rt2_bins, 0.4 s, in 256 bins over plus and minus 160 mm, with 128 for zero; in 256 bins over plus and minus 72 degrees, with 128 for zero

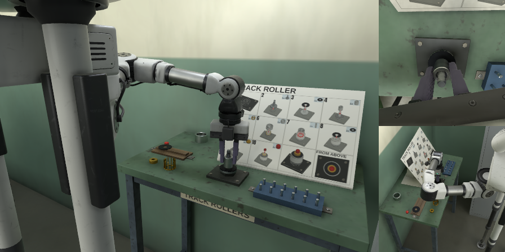R 603 -163 60, 1 0 -100, 26 -97 1, 27. Base. Camera -85 -439 387, 82 50 -29, 52 -85 0

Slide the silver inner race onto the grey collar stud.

0 128 129 126 128 128 128 162 128 128 128
